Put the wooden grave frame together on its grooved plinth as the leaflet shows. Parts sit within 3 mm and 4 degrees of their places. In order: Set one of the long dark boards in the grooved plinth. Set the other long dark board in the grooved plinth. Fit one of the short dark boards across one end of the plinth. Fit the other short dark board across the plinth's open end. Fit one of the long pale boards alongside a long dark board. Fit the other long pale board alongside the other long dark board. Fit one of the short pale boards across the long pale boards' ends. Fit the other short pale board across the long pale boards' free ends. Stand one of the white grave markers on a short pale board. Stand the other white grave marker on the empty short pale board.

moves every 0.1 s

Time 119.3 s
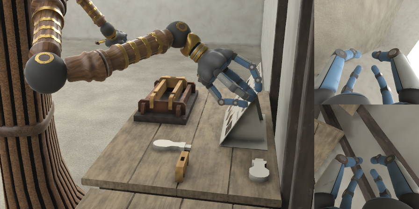C519 R567595539574557465558419491040t500470679i530500679m500530678r470500679e426571511 L443631906519553583420460544051t500535679i536500679m500464679r465500679e367511837

hold
hold
hold
hold
hold
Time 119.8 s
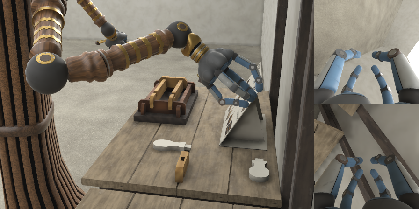C519 R568595540574558465559419491040t500470679i530500679m500530678r470500679e427571511 L444632907519553583420460544051t500535679i536500679m500464679r465500679e368512837

hold
hold
R493505503500498502500t500496500i504500500m500504500r496500500
R486512508498495505500t500493500i506500500m500506500r493500500
R479519515495493505500t500494500i506500500r494500500
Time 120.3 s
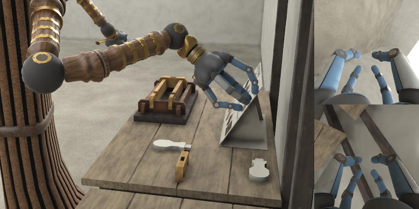C519 R564598541573560467562421494046t500467679i532500679m500532678r468500678e425570511 L444632906519553583420460544051t500535679i536500679m500464679r465500679e368512837

R475525521493491505500e487500498
R473530525490489504500e487500499
R474532527489488504500e490501500
R475532526491488507500e496497498
R477531523494489511500e504490495
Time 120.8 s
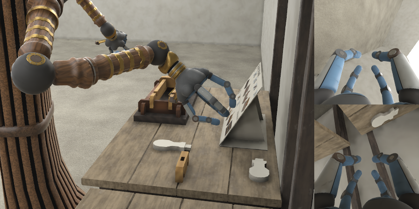C519 R550616557573563473568431523052t500464679i536500679m500536678r464500679e418571510 L443632906519553583420460544051t500535679i536500679m500464679r465500679e368512837

R479529520497490514500e510485494
R482527518500491515500e514483494
R484525515501491516500
R484523514501492517500
R485522512501492516500
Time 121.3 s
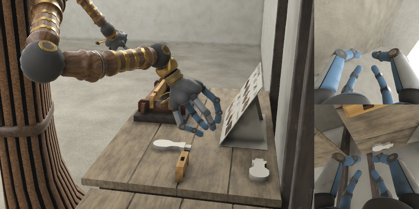C519 R540631568556581483580453536052t500464679i536500679m500536678r464500679e426562507 L444632906519553583420460544051t500535679i536500679m500464679r465500679e368512837

R486522512502492516500
R485522512502493517500
R485522512502494517500
R485522512502494517500
R484523512503494517500e525492504
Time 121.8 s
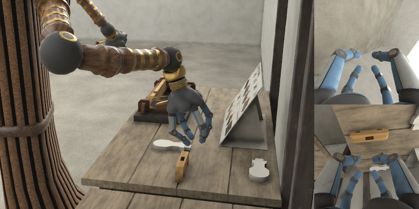C519 R531645575529595493586477546052t500464679i536500679m500536678r464500679e438557507 L444632906519553583420460544051t500535679i536500679m500464679r465500679e368512837

R483523511503494517500
R483523510503495517500
R484522509503496515500
R486521507502496513500
R490519504501497509500
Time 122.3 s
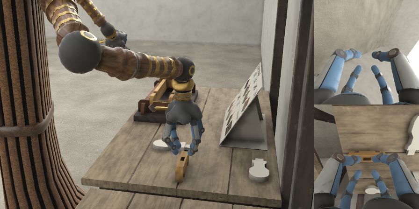C519 R522658581502600499585498553052t500464679i536500679m500536678r464500679e449557511 L444632906519553583420460544051t500535679i536500679m500464679r465500679e367512837

R495516502501499504500
R498509501
R499502499
R499499499500500500500
hold
R499501499
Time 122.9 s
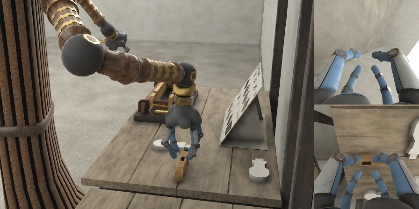C519 R522661582500600500585500553052t500464679i536500679m500536678r464500679e450559512 L444632906519553583420460544051t500535679i536500679m500464679r465500679e367512837

R499508499
R498515498
R498517499
R499515499t500502500i497500500m500498500r502500500e503506504
R500509499t500508500i492500500m500493500r508500500
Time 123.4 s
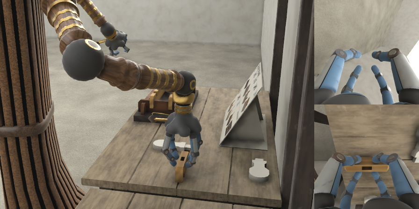C519 R521668582500600500585500553052t500464679i536500679m500535678r464500679e451562514 L444632906519553583420460544051t500535679i536500679m500464679r465500679e367512837

R499504499t500512500i488500500m500489500r511500500
Rt500512500i488500500m500489500r512500500
Rt500500499i497500498m500497498r503500498
Rt500504495i491501493m501490493r510498493
Rt500509492i484502489m502483489r517497488
